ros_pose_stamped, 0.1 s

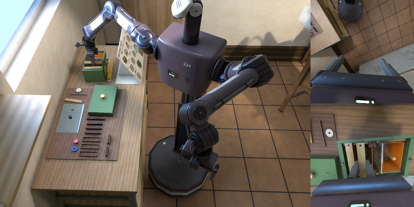R 3 -756 1009, 3 -4 -100, -82 -57 0, 21. L 545 285 1403, 0 0 -100, 0 100 0, 110. Base. Camera 966 382 2266, -53 -34 -77, -53 85 -1
right_pose: {position: {x: 0.0033, y: -0.7555, z: 1.0091}, orientation: {x: 0.886, y: -0.463, z: 0.022, w: 0.010}}
right_gripper: {position: 0.0207}
left_pose: {position: {x: 0.5451, y: 0.2850, z: 1.4033}, orientation: {x: 0.000, y: -1.000, z: -0.001, w: 0.001}}
left_gripper: {position: 0.1100}
base: {forward: 0.0000, left: 0.0000, turn_left: 0.000}

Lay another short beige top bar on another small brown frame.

right_pose: {position: {x: 0.0024, y: -0.7558, z: 1.0049}, orientation: {x: 0.886, y: -0.463, z: 0.022, w: 0.011}}
right_gripper: {position: 0.0108}
left_pose: {position: {x: 0.5450, y: 0.2849, z: 1.4033}, orientation: {x: 0.000, y: -1.000, z: -0.001, w: 0.001}}
